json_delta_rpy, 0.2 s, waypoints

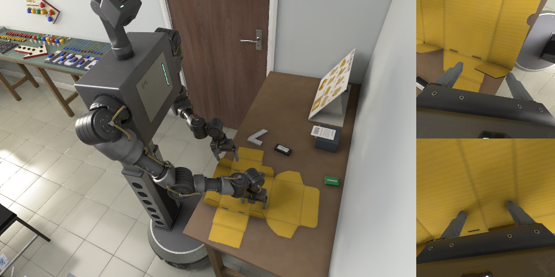R 499 -66 795, 0 0 -100, 100 -4 0, 92. L 326 122 863, 24 -9 -97, -97 2 -24, 97. Base. Camera 619 -680 1944, -29 62 -73, 95 30 -13

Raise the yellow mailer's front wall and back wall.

{"right": {"position": {"x": -4.9, "y": -1.7, "z": -16.2}, "rotation": {"roll": -0.1, "pitch": -0.3, "yaw": 0.0}, "grip": 0.83}, "left": {"position": {"x": 29.7, "y": -0.8, "z": 19.8}, "rotation": {"roll": -0.6, "pitch": -2.8, "yaw": 0.0}, "grip": 0.87}}
